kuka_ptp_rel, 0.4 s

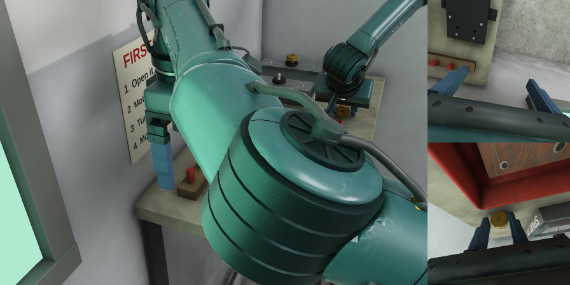R joints -42 132 29 124 -96 91 -30, 371 -389 871, 1 -64 -77, 100 2 0, 34. L joints 114 18 -97 71 111 -98 53, 521 82 1000, 0 0 -100, 0 100 0, 110. Torso joints 268. Base. Camera 284 493 1317, 37 -76 -53, -91 -41 -3

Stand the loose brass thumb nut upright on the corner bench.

R: GRIP(1.2)
